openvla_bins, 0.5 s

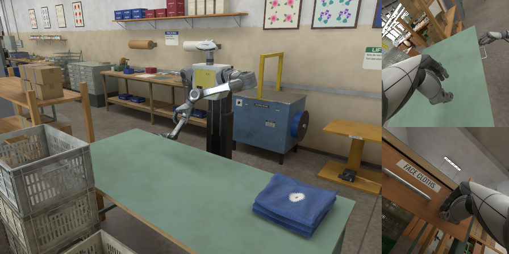R -352 141 2341, -59 63 -51, -28 -75 -60, 3, tips 17 40 134, 25 59 135, 6 60 135, -11 61 131. L -65 -34 1873, 1 94 33, 98 5 -18, 42, tips 14 -22 134, 24 -79 135, 6 -80 135, -11 -80 131. Base. Camera 1600, -1 -94 -33

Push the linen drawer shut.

131 127 132 128 128 128 30 128 128 128 129 130 127 128 128 128 128 128 128 128 129 128 128 128 128 102 128 128 128 128 128 128 128 128 128 128 128 128 128 128 128
